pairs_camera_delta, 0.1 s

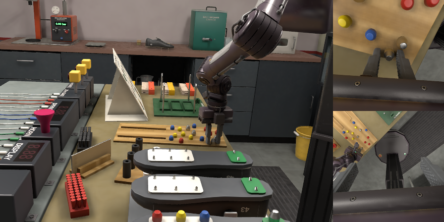R 231 -522 1270, -5 95 32, 58 -23 78, 110. L 167 105 1179, -5 95 32, 98 -2 22, 27. Base. Camera 487, 5 -95 -32

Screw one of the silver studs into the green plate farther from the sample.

R: position x=+0 y=+0 z=+0 rotation rx=+0.0 ry=+0.0 rz=-0.1 | L: position x=+0 y=+1 z=+1 rotation rx=+0.1 ry=+0.0 rz=+0.0 | base forward=+0 left=+0 turn_left=+0.0
